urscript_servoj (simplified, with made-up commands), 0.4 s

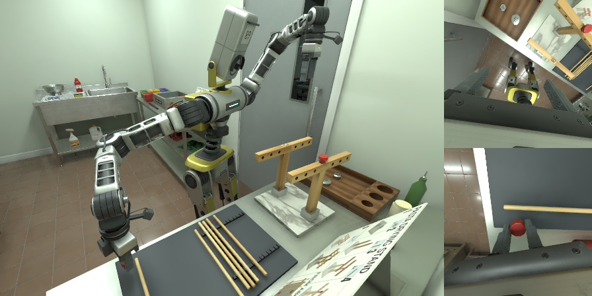R joints 118 125 -118 92 -106 86 67, 162 -629 59, 0 0 -100, 100 -8 0, 28. L joints 157 22 -126 79 -32 103 -137, 380 136 501, 0 0 -100, 0 -100 0, 110. Torso joints 480. Base. Camera 604 -780 602, -52 73 -44, 81 58 0
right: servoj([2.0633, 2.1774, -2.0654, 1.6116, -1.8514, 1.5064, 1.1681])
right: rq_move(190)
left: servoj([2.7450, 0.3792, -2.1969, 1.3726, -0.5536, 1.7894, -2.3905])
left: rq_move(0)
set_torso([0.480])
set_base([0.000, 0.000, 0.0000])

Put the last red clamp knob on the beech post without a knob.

right: servoj([2.0086, 2.1950, -1.9392, 1.8441, -1.8176, 1.6175, 0.9260])
right: rq_move(255)
left: servoj([2.7450, 0.3781, -2.1966, 1.3693, -0.5533, 1.7917, -2.3915])
set_torso([0.479])
